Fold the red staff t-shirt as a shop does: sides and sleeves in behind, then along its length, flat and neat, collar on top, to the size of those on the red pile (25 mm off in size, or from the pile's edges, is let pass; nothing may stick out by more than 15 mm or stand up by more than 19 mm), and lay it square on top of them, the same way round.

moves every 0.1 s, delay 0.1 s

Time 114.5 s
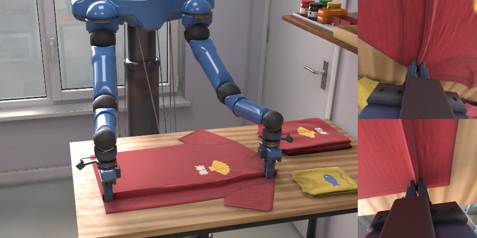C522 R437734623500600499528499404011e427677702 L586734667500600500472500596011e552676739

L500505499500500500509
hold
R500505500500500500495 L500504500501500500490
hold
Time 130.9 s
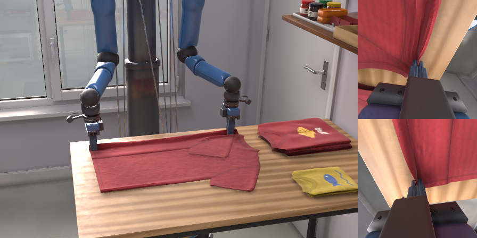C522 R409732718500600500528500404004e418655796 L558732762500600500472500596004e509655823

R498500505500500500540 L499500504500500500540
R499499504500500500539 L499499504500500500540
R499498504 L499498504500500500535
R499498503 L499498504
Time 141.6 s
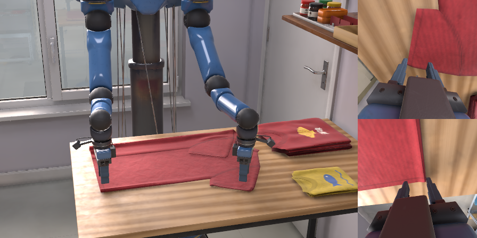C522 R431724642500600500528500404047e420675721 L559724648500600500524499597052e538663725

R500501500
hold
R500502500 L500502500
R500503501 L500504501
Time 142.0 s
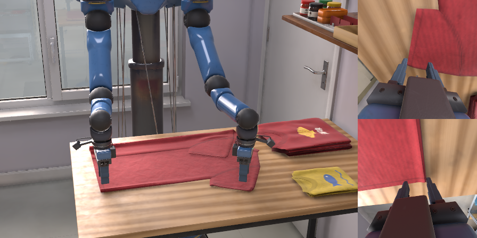C522 R431724642500600500528500404047e420675721 L559724648500600500524499597052e538663725

R500506502 L500506501
R500509502 L500509502
R500511502 L500510502499500501500
R500510502 L501511502
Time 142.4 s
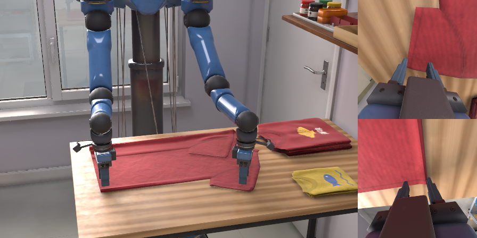C522 R431728643500600500528500404047e420676721 L559727648500600500524500597052e538663725

R500510502 L501511501
R500510501 L500511501
R500509501 L500508501
R500506501500501499500 L500505501
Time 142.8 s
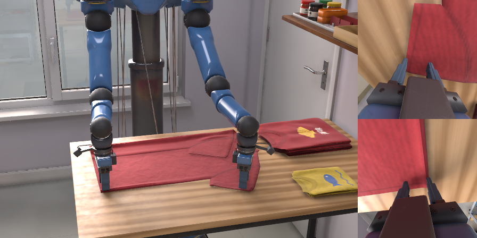C522 R432732643500600500528500404047e420677722 L560732649500600500524500597052e538664726

L500502501
R499500501500500500497
L500500500
hold
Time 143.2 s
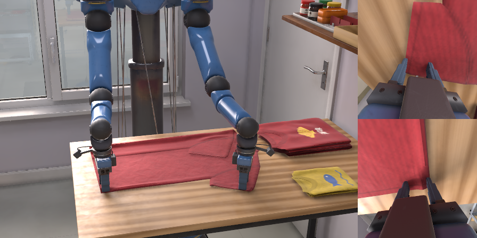C522 R431733644500600500528500404047e420677723 L560733649500600500524500597052e538664726

R500500500500500500509 L500500500500501500497
hold
hold
hold
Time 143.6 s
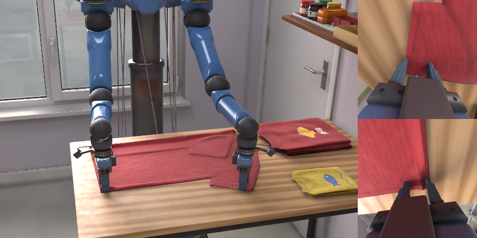C522 R431733644500600500528500404044e420677723 L560733649500600500524500597052e538664726

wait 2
R500499501
hold
R501500501
hold
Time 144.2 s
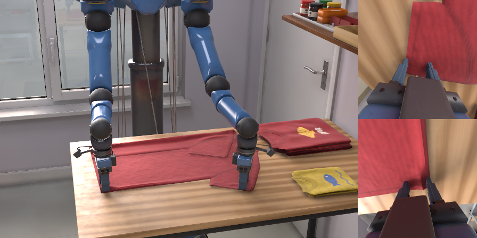C522 R431733644500600500528500404046e420677723 L560733649500600500524500597049e538664726

hold
hold
R499501500 L500501500
R499503500 L500503500
R500503500 L500503500
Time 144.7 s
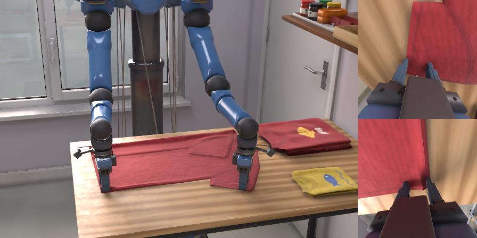C522 R431734644500600500528500404046e420677723 L560734649500600500524500597049e538664725

R500503501 L500504500
hold
R500503500
hold
R500504501500500500494 L500504501500500500495
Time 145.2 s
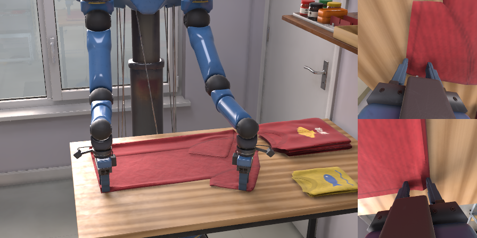C522 R431734644500600500528500404046e420677723 L560734649500600499524501597049e539663725

L500505502
R499503503501500500490 L500505503501500500490
R499503504 L501504504
R499503503500500500492 L501505505500500500490
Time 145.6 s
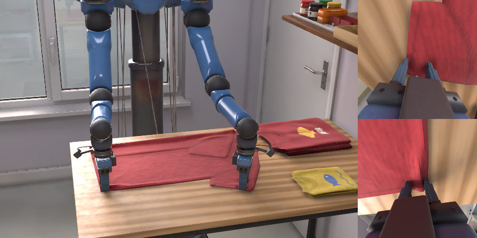C522 R431734645500600500528500404036e420678723 L560734650500600500524500597041e538664725

R499503503 L501505505500500500491
R500504503500500500494 L501505505501500500490
R500504503 L500505504501500500495
R499503503500500500495 L500504504501500501490
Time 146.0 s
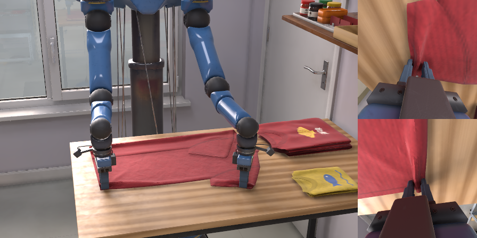C522 R431734646500600500528500404022e420679725 L560734651500600499524501597025e538666727

R499503503 L501504504
R499504503501500500493 L501505504500500500494
R499504504 L501505505
R499503503500500500497 L500504505501499500495
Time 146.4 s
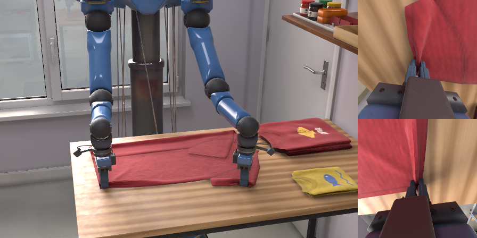C522 R431734647500600500528500404010e419680726 L561734652500600499525501597012e538668729

R499503503 L500504505
R499503503 L501505504
R499503504 L501505505
R499503504
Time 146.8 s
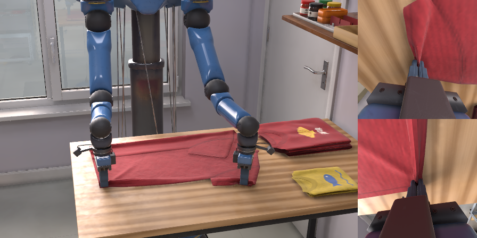C522 R430734648500600499528499404006e419681727 L561734653500600499524501597006e538669730

hold
R500504501
hold
hold
L500505502
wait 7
R500503501 L500503502
L500502502501500499500
